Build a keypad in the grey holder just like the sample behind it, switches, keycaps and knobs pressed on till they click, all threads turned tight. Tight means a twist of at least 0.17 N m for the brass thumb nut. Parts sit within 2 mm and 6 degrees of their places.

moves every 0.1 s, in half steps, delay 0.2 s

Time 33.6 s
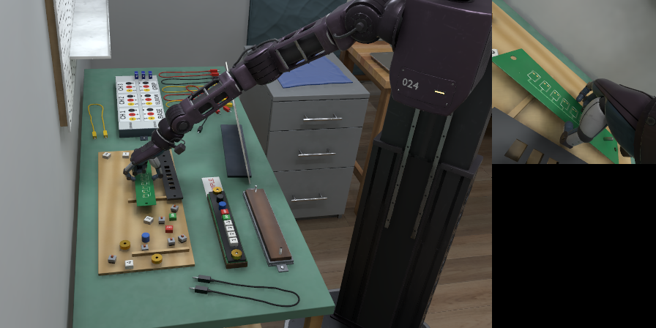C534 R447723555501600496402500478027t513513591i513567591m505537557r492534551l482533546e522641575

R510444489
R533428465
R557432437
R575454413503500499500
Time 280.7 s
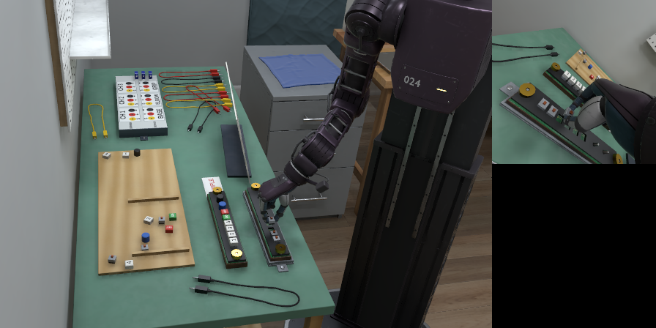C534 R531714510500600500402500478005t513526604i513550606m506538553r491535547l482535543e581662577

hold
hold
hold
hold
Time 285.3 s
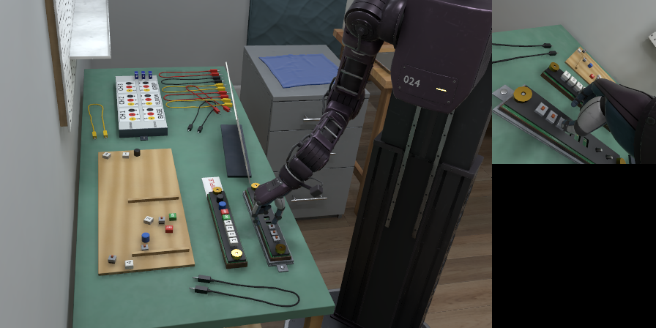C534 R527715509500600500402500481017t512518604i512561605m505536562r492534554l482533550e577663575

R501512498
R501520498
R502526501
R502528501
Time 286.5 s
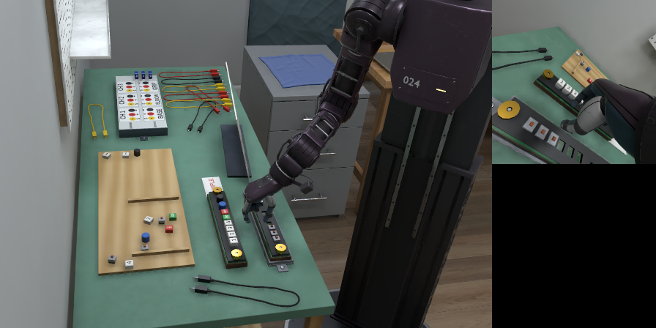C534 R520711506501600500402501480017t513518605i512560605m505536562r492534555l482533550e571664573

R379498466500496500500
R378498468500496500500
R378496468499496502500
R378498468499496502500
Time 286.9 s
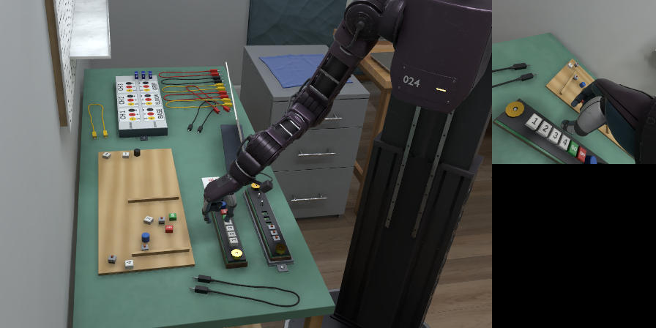C534 R495709500501600500402501478017t513519604i512560605m505536562r492534555l482533550e552664564

R378498468499496502500
R391506472
R411518477499498502500
R444528484
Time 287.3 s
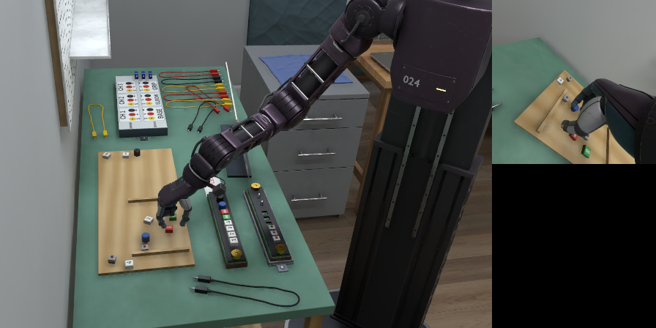C534 R470709493501600500403501475017t513518604i512560605m505536562r492534555l482533550e535660552

R477532492
R499526497
R504512499
hold
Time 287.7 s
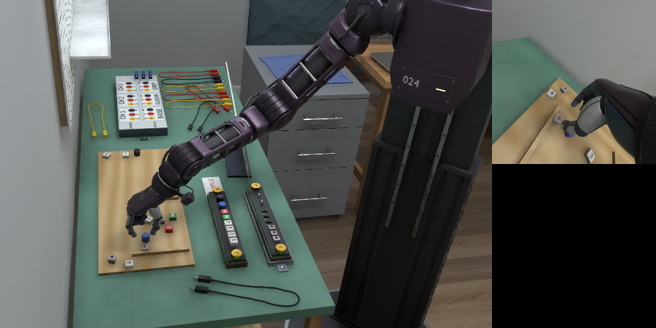C534 R457713490501600500403500475017t513518604i512561605m505536562r492534555l482533550e528655541

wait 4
R502500501
hold
hold
hold
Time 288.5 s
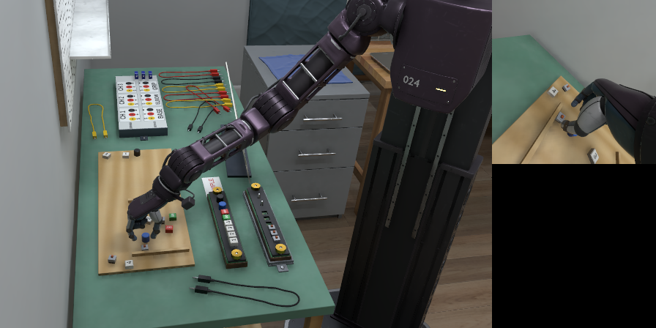C534 R457715490500600500403500474017t513518604i512561605m505536562r492534555l482533550e528656540

hold
hold
R504498501
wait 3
R503516499500498500500
R504534499
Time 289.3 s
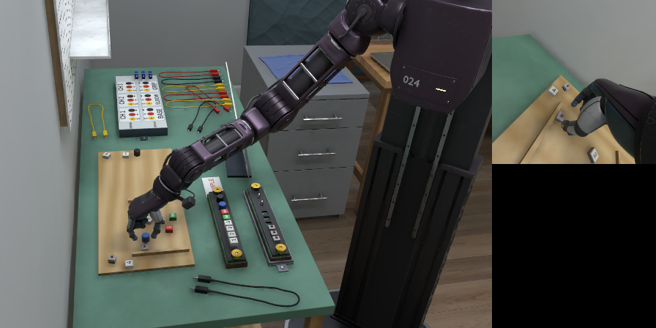C534 R457715490500600500403500474017t513518604i512560605m505536562r492534555l482533550e529656541

R504536499
R503526499
R503514499
hold
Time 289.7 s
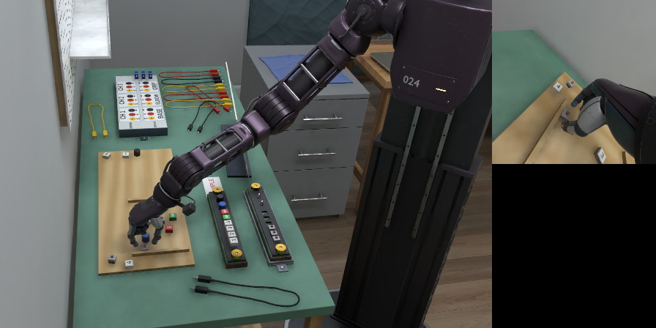C534 R457721490500600500404500474017t513518604i512560605m505536562r492534555l482533550e529656539

hold
hold
Rt500504500i500496500
hold
Ri500495500
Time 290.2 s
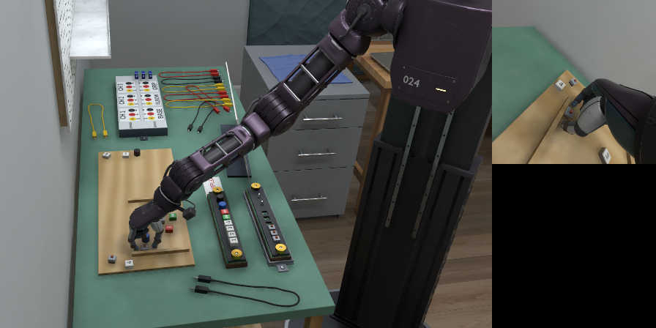C534 R458722490500600500404500474017t513518604i512560605m505536562r492534555l482533550e529656537

Rt500503500i500495500
Rt500503500i500495500
Ri500495500
Rt500503500i501495500
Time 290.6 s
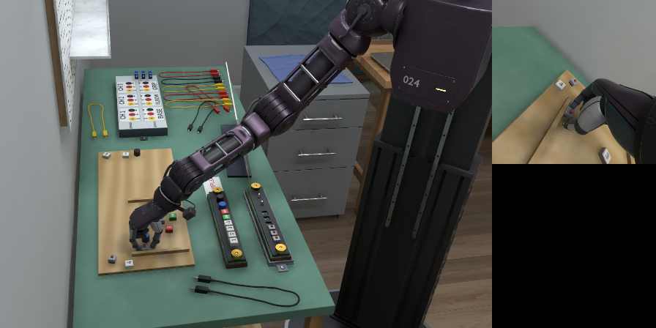C534 R458722490500600500404500474010t513523604i513555605m505536562r492534555l482533550e529656537

Rt500503500i501495500
Rt500503500i501495500
Ri500496499
Rt501507498i501493497m500500499r500500499l500500499
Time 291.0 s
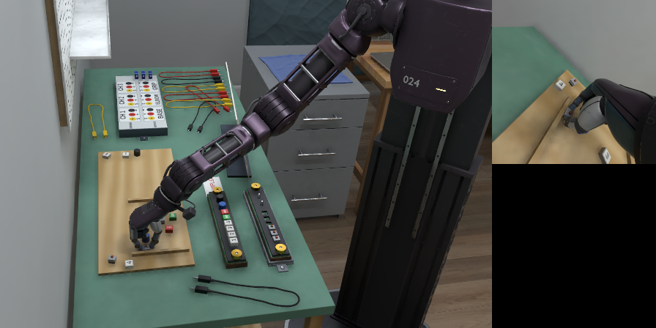C534 R458722490500600500404500474006t513525604i513551606m505536562r492534555l482533550e529656537

Rt501511496i502489495m500500497r500500497l501500498
R502486501t501512496
R502462501t501512496i502489496m500500497l501500498
R517440506t501512497m500500497r500500498l501500498
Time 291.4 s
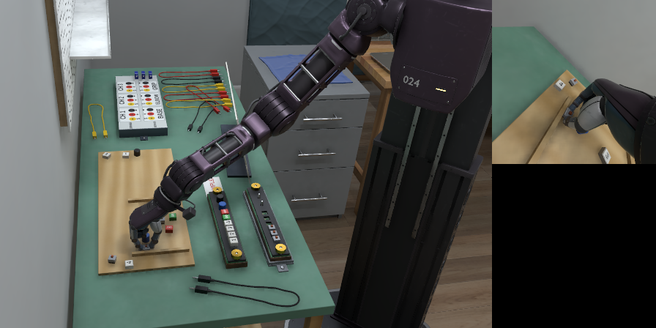C534 R458722490500600500404500474005t513526604i514549605m505536560r492534553l482533549e529656537

R547430516r500500498
R580442526e534516581
R603468534501502498500m500500497r500500498l500500498
R614490538
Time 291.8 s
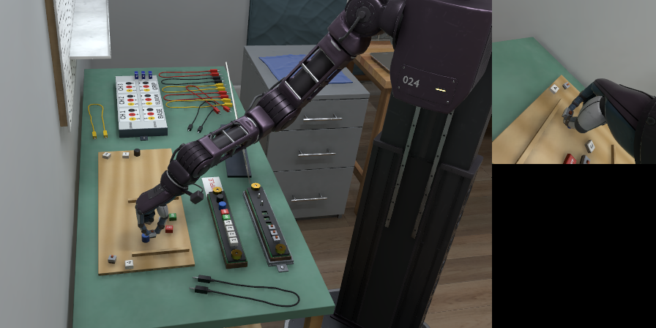C534 R463711492500600500404499474004t513526604i514549605m505536557r492534551l483533547e531657546

R618500537501504498500
R620502538t502511497m500501498r500501498l500501498
R620502538
R620502540500502500500
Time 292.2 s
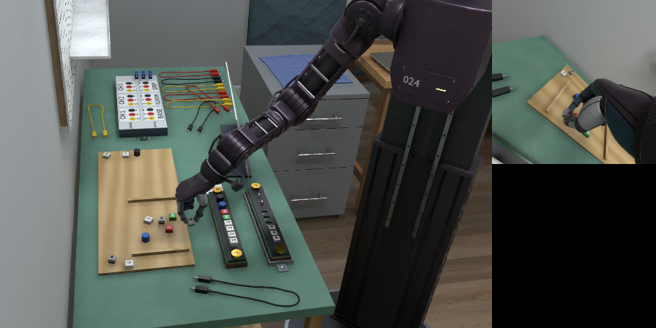C534 R485708500500600500403500476004t513526604i514549605m505536554r492534550l482533545e543661561

R620502540e585496555
R618502537502502501500r500501499l500501499e586490552
R616504536503502499500e590486547
R605514533501502498500e587484537
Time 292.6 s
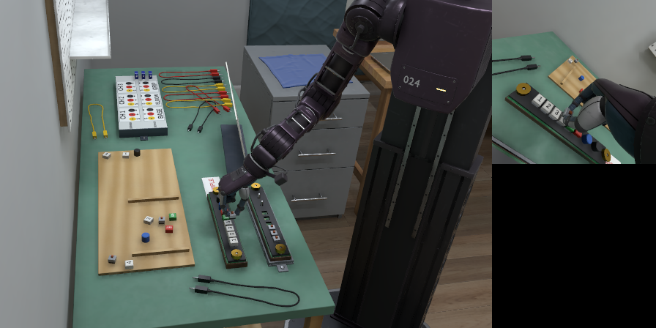C534 R509708508499600499403499476005t513526604i514549605m505537553r492535548l482534543e561662574

R582528525e569484527
R552536515500502500500
R522538505
R504528499
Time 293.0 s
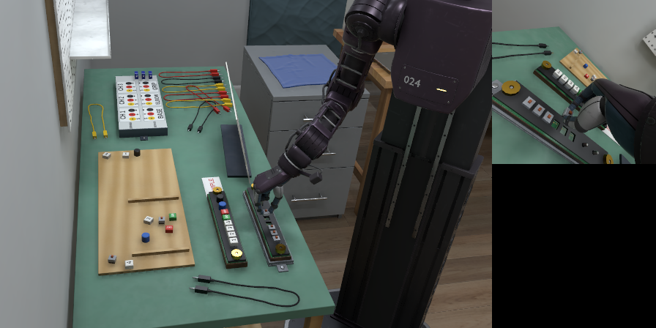C534 R528711515500600500403500478005t513526604i514549605m505537553r492535547l482535543e578659582

hold
hold
R501500498
hold
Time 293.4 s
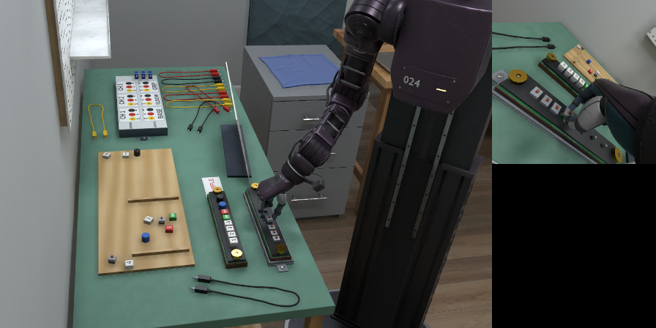C534 R530716516500600500402500478005t513526604i514549605m505537553r492535547l482535543e581659582

Rt503512496r499501500
hold
hold
hold
hold
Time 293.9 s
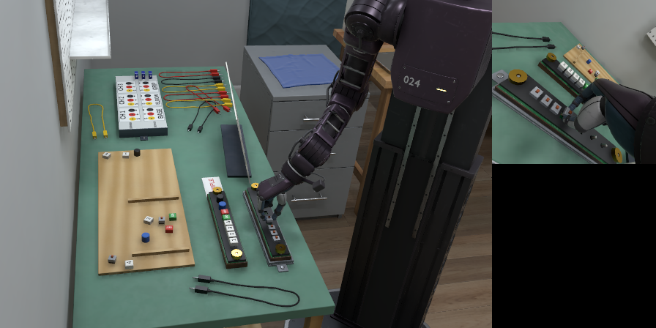C534 R530716516500600500402500478005t514526604i514550605m505537553r491536547l482535543e581659581

R501500496
Rt500511497
hold
hold
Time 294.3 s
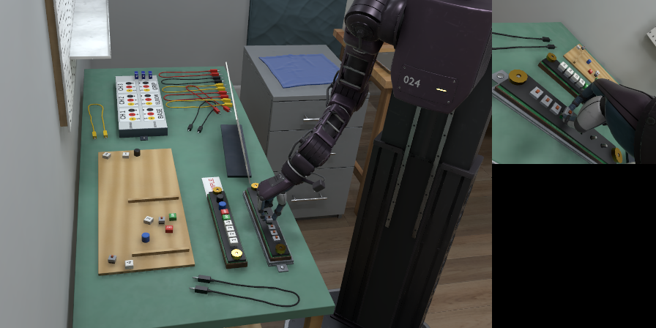C534 R530716515500600500402500478005t515526604i514550605m505537553r491536547l482535543e581659581

R499502497508498496500
R499504496514498490500
R499504496516498489500
R501504496518498489500
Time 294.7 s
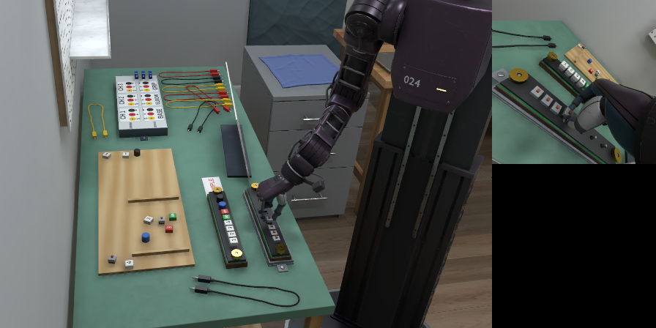C534 R530716515501600503403502478005t514526604i514549605m505537553r491536547l482535543e580660581

R501506496515498492500
R501506496512500496500e499512478
R499504496508500496500
R500500494503500499500
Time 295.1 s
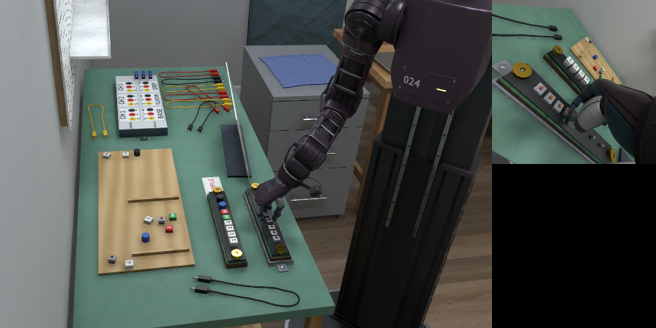C534 R530717515508599514403511477005t514526604i514549605m505537553r491536547l482535543e576662577

R497500495499500502500
R499502496494500504500
R500502500485500508500
R503502503477500511500
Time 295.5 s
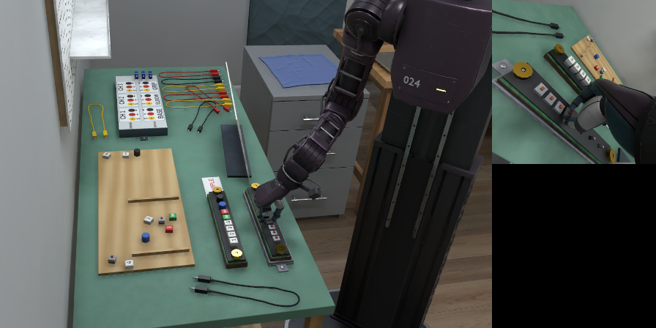C534 R529718515508598515403511478005t514526604i514549605m505537553r491536547l482535543e577663575

R503502505479500512500
R505502504484500510500
R504502501
hold
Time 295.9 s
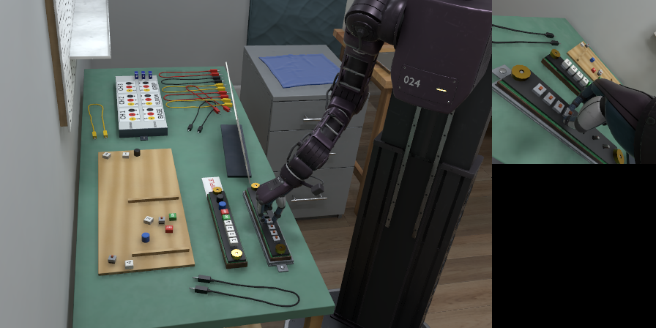C534 R530718515501600502403502477005t513526604i514549605m505537553r491536547l482535543e580661579

hold
hold
Rt501510497i500492498
Rt500503499i500497499
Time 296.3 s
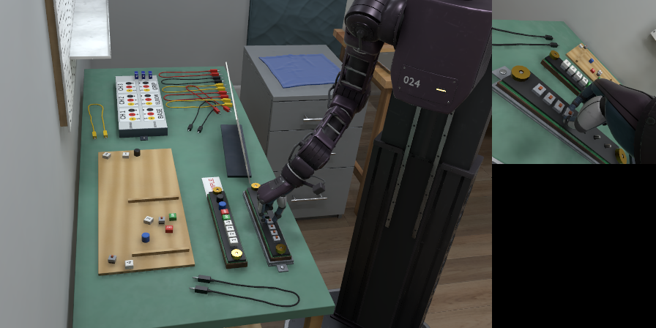C534 R530718515500600500403500477005t514526604i514549605m505537553r491536547l482535543e582660581

Rt500499500i500501500
Rt500496500i501503499
Rt500495500i500505500
Rt500492500i500510500m500501503r500498502l500500502
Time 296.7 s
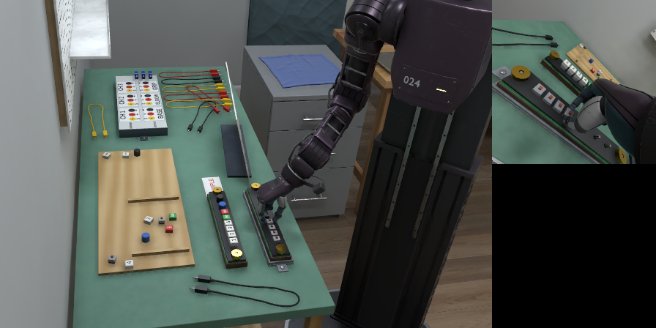C534 R530718515500600500403500477007t513525604i514551605m505537553r491536547l482535543e582660581

Rt499495500i499508500m500499506r500499503l500499502
Rt499498500i499505500m500498506r500498506l501498505
Rm500499506l500499503
R499500497m500500504r500500503e513502492
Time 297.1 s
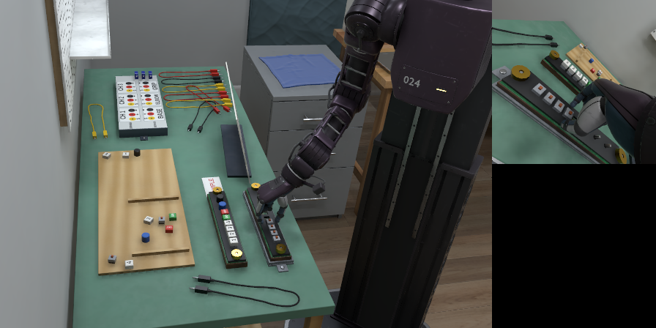C534 R530718515500600500403500477018t513518604i513559605m505537557r491535549l482534544e582660581

Rr500500502l500500501e529504482
Rl500500501e537506478
R503492499r500500502
R501484498l501500501
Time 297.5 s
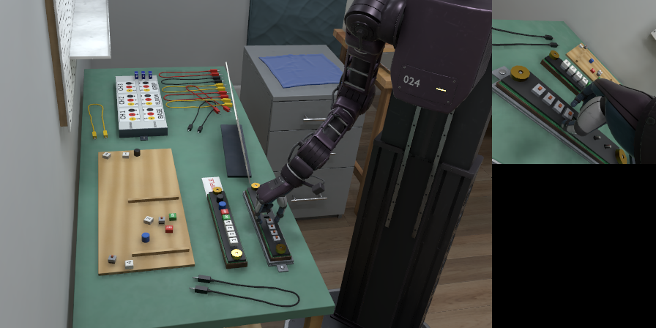C534 R530718515500600500403500477017t512518604i513560605m505536562r491534554l482533547e585660579

R489482494l501500501
R480484491l501500501
R477488486l500500501
R482494490l500500501
